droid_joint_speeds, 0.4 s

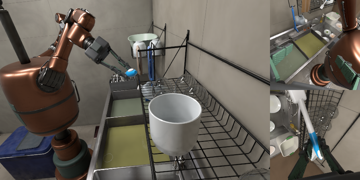R joints 138 13 88 126 -94 -45 -16, 198 -679 839, 22 -81 -55, 79 -18 58, 19. L joints 77 59 -20 102 -51 90 -25, 366 73 894, -10 -77 -63, -98 17 -5, 138. Torso joints 549. Camera -169 -1090 1051, 61 63 -48, 67 -73 -9

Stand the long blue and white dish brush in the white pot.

[0.10, 0.38, -0.16, -0.41, 0.29, 0.12, -0.61, 1.00, 0.00, 0.00, 0.00, 0.00, 0.00, 0.00, 0.00, 0.00, 0.000]
